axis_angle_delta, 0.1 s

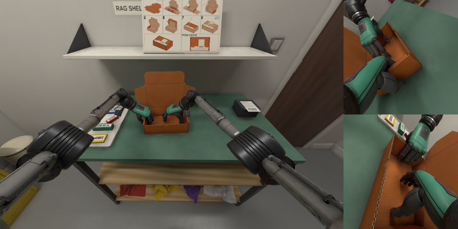R 654 -5 844, 10 0 -99, 24 97 2, 80, tips 15 0 124, 21 94 125, 4 95 125, -12 95 122, -27 95 107. L 640 156 837, 7 0 -100, -1 100 0, 3, tips 16 -41 123, 21 -59 124, 4 -59 124, -12 -59 120, -27 -58 109. Base. Head 0 33. Camera 138 0 1321, 77 0 -63, 0 -100 0

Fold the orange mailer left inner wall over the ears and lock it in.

right position: -0.8 0.0 -0.7; rotation: 0.21 0.74 -0.63 4.7; gripper: 7.9; thumb: 0.0 0.0 0.0; index: -0.1 -0.1 0.0; middle: 0.0 0.0 0.0; ring: 0.0 0.0 0.0; little: 0.0 0.1 0.0
left position: 0.0 0.1 -0.3; rotation: -0.01 0.06 1.00 0.5; gripper: 0.0; thumb: 0.1 -3.0 -1.6; index: -0.1 1.5 -0.6; middle: 0.1 0.9 -0.4; ring: 0.0 0.4 -0.2; little: 0.1 0.1 0.0
base: 0.0 0.0 0.0
